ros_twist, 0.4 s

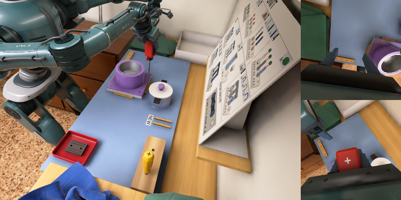R 482 208 231, 18 50 -85, 94 -33 1, 42. L 436 365 182, -1 0 -100, 0 -100 0, 76. Base. Camera 662 -544 654, -15 68 -71, 96 28 7

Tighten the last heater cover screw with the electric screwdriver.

right_twist: {linear: {x: 0.027, y: -0.130, z: 0.016}, angular: {x: 0.00, y: -0.01, z: -0.69}}
right_gripper: {position: 0.032}
left_twist: {linear: {x: 0.000, y: 0.000, z: 0.000}, angular: {x: 0.00, y: 0.00, z: 0.00}}
left_gripper: {position: 0.076}
cmd_vel: {linear: {x: 0.000, y: 0.000}, angular: {z: 0.000}}
